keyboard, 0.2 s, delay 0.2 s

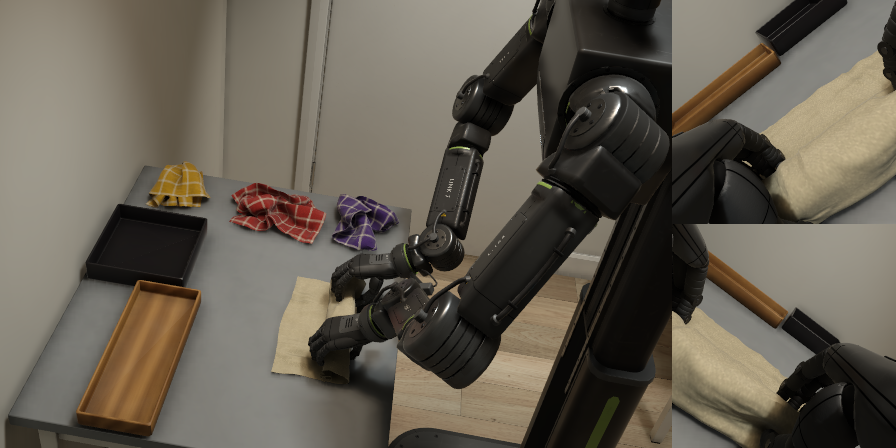R 139 1085 1117, -34 94 -8, -94 -33 13, 21, tips 12 25 103, 17 57 104, 3 60 105, -10 63 102, -24 59 92. L 118 1093 992, -2 99 13, 99 4 -13, 41, tips 13 -12 105, 17 -66 105, 3 -66 105, -11 -66 102, -23 -62 92. Base. Camera 1111, 7 63 77, 99 -11 0

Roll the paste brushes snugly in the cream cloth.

R> x19 thumb 0 4 -1 index 0 -4 -1 middle 0 -2 0 little 0 -2 0 L> x15
